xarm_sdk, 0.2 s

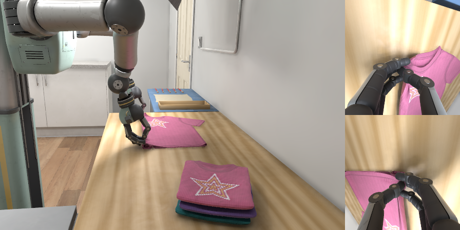R 416 -170 30, 35 0 -94, -94 0 -35, 0, tips 0 -3 142, 23 -5 140, 0 14 147, -23 -1 143. L 413 211 31, 34 0 -94, 94 0 34, 0, tips 0 -2 140, 23 7 140, 0 -14 149, -23 -2 144. Base. Camera 402 -1136 398, 13 96 -27, 99 -13 3
right.set_servo_cartesian([416.4, -169.8, 29.5, -159.5, 0.2, -90.2])
right.set_gripper_position(0)
right.move_thumb(0.0, -3.1, 142.0)
right.move_index(23.0, -5.4, 140.4)
right.move_middle(0.0, 13.5, 147.1)
right.move_ring(-23.0, -1.2, 143.0)
left.set_servo_cartesian([412.9, 210.6, 31.0, 160.0, 0.1, 90.1])
left.set_gripper_position(0)
left.move_thumb(0.0, -2.4, 139.9)
left.move_index(23.0, 6.7, 140.1)
left.move_middle(0.0, -14.4, 148.6)
left.move_ring(-23.0, -1.6, 144.0)
base.move(0.0, 0.0, 0.0)

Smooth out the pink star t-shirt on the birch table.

right.set_servo_cartesian([411.2, -170.0, 29.0, -159.5, 0.2, -90.2])
right.set_gripper_position(3)
right.move_thumb(0.0, 17.9, 129.0)
right.move_index(23.0, -4.7, 140.4)
right.move_middle(0.0, -6.5, 138.9)
right.move_ring(-23.0, -6.9, 140.3)
left.set_servo_cartesian([408.4, 210.5, 30.0, 160.0, 0.0, 90.2])
left.move_thumb(0.0, -18.3, 128.7)
left.move_index(23.0, 6.8, 140.1)
left.move_middle(0.0, 8.6, 138.6)
left.move_ring(-23.0, 7.0, 139.7)
base.move(0.1, 0.1, 0.0)
